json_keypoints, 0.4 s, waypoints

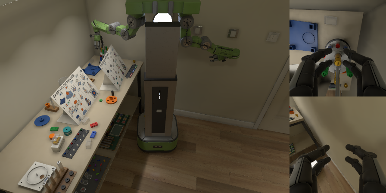R 264 -546 160, 67 51 -54, 60 -80 0, 40, tips 18 -28 147, 18 28 146, -18 28 146, -18 -28 147. L 468 632 180, 0 1 -100, 97 -25 0, 28, tips 18 21 147, 18 -22 147, -18 -22 147, -18 22 147. Base. Camera -1520 101 1150, 77 2 -64, 1 -100 -1
{"right": {"points": [183.2, -607.2, 224.6, 245.7, -522.2, 160.0, 282.1, -570.2, 160.1], "thumb": [18.4, -28.1, 146.6], "index": [18.4, 28.1, 146.5], "middle": [-18.4, 28.1, 146.2], "ring": [-18.4, -28.0, 146.6]}, "left": {"points": [467.2, 631.1, 300.0, 490.7, 625.9, 180.1, 444.7, 637.7, 180.0], "thumb": [18.4, 21.5, 147.1], "index": [18.4, -22.0, 146.6], "middle": [-18.4, -22.2, 146.7], "ring": [-18.4, 22.1, 146.7]}, "base": [0.0, 0.0, 0.000]}

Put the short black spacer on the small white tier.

{"right": {"points": [183.1, -607.3, 224.6, 245.5, -522.2, 160.0, 282.0, -570.3, 160.1], "thumb": [18.4, -27.5, 146.9], "index": [18.4, 28.6, 146.4], "middle": [-18.4, 28.4, 146.2], "ring": [-18.4, -28.0, 146.0]}, "left": {"points": [464.0, 632.1, 338.6, 489.2, 625.3, 218.8, 441.1, 638.5, 218.3], "thumb": [18.4, 23.5, 147.1], "index": [18.4, -24.1, 146.5], "middle": [-18.4, -24.2, 146.7], "ring": [-18.4, 24.1, 146.7]}, "base": [-0.1, 0.0, 0.000]}
